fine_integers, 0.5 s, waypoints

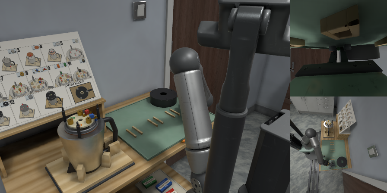R 490 -370 23, 81 -29 -51, 33 94 0, 11. Base. Camera -242 484 620, 70 -56 -45, -62 -78 0
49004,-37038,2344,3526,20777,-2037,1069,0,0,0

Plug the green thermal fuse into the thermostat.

48774,-32052,8689,1352,22137,-677,0,1,-3,-1
